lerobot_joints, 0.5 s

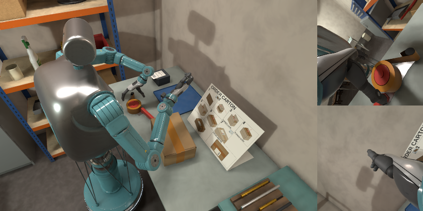R joints 16 28 -28 115 100 19 28, 527 -132 1164, 45 76 46, 83 -55 8, 0, tips 64 95 80, 23 80 104, 5 84 111. L joints 75 22 -93 80 105 -105 -144, 362 132 886, -14 -13 -98, 92 -38 -8, 96, tips 15 25 116, 21 -118 117, 4 -119 118. Torso joints 349. Base. Camera -110 -788 1795, 43 58 -70, 79 -61 -2
{"right_j1.pos": 16.5, "right_j2.pos": 28.1, "right_j3.pos": -27.8, "right_j4.pos": 115.0, "right_j5.pos": 100.1, "right_j6.pos": 18.7, "right_j7.pos": 27.8, "right_grip.pos": 0, "right_thumb_x.pos": 64.4, "right_thumb_y.pos": 95.1, "right_thumb_z.pos": 80.0, "right_index_x.pos": 23.2, "right_index_y.pos": 79.9, "right_index_z.pos": 104.4, "right_middle_x.pos": 4.8, "right_middle_y.pos": 84.1, "right_middle_z.pos": 111.1, "left_j1.pos": 74.9, "left_j2.pos": 21.7, "left_j3.pos": -93.0, "left_j4.pos": 80.2, "left_j5.pos": 105.3, "left_j6.pos": -104.6, "left_j7.pos": -143.8, "left_grip.pos": 100, "left_thumb_x.pos": 14.9, "left_thumb_y.pos": 25.1, "left_thumb_z.pos": 115.7, "left_index_x.pos": 21.4, "left_index_y.pos": -118.5, "left_index_z.pos": 116.5, "left_middle_x.pos": 4.4, "left_middle_y.pos": -119.2, "left_middle_z.pos": 117.9, "t1.pos": 348.5, "forward.pos": 0.0, "left.pos": 0.0, "turn_left.pos": 0.0}

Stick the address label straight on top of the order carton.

{"right_j1.pos": 16.5, "right_j2.pos": 28.1, "right_j3.pos": -27.8, "right_j4.pos": 115.0, "right_j5.pos": 100.3, "right_j6.pos": 18.7, "right_j7.pos": 27.7, "right_grip.pos": 0, "right_thumb_x.pos": 67.9, "right_thumb_y.pos": 90.6, "right_thumb_z.pos": 83.0, "right_index_x.pos": 22.7, "right_index_y.pos": 82.0, "right_index_z.pos": 108.4, "right_middle_x.pos": 4.9, "right_middle_y.pos": 84.2, "right_middle_z.pos": 111.2, "left_j1.pos": 77.4, "left_j2.pos": 22.1, "left_j3.pos": -94.7, "left_j4.pos": 81.4, "left_j5.pos": 108.1, "left_j6.pos": -104.1, "left_j7.pos": -143.3, "left_grip.pos": 100, "left_thumb_x.pos": 14.8, "left_thumb_y.pos": 25.3, "left_thumb_z.pos": 115.5, "left_index_x.pos": 21.3, "left_index_y.pos": -118.6, "left_index_z.pos": 116.4, "left_middle_x.pos": 4.4, "left_middle_y.pos": -119.3, "left_middle_z.pos": 117.8, "t1.pos": 348.3, "forward.pos": -0.2, "left.pos": 0.0, "turn_left.pos": 0.0}
